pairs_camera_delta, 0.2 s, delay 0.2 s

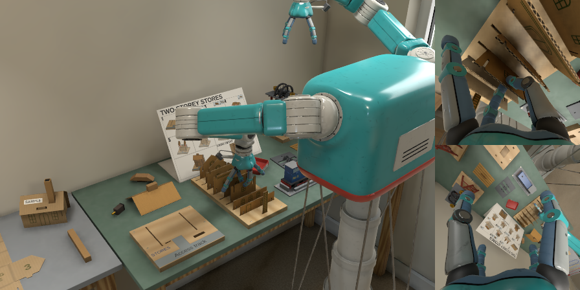R 297 -391 1548, 3 88 47, -79 30 -53, 126, tips 0 -73 123, 72 0 123, 0 72 123, -72 0 123. L 95 138 1546, 3 88 47, -58 -37 73, 0, tips 0 6 123, 90 0 114, 0 -6 123, -90 0 114. Base. Camera 931, -2 -88 -47

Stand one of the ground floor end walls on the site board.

R: position x=+0 y=+0 z=+0 | L: position x=-43 y=-11 z=-39 rotation rx=-0.1 ry=-1.3 rz=-0.7 thumb thumb_x=+0 thumb_y=-9 thumb_z=-5 index index_x=-7 index_y=+0 index_z=+5 middle middle_x=+0 middle_y=+12 middle_z=-7 ring ring_x=+7 ring_y=+0 ring_z=+5 | base forward=+0 left=+0 turn_left=+0.0
